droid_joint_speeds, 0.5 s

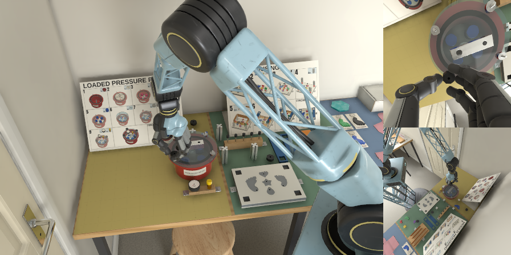R joints -14 43 -36 106 35 43 123, 687 -144 150, -1 0 -100, -96 -27 1, 28, tips 0 -22 175, 30 10 174, 0 29 179, -30 10 174. Torso joints 560. Camera 137 536 974, 43 -64 -64, -85 -53 -4

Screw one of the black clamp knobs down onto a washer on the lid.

[0.27, -0.14, 0.37, 0.01, -0.38, -0.09, -1.29, 0.72, 0.000, -0.019, 0.003, 0.000, 0.036, 0.007, 0.000, 0.006, -0.003, 0.000, 0.040, 0.007, 0.000]
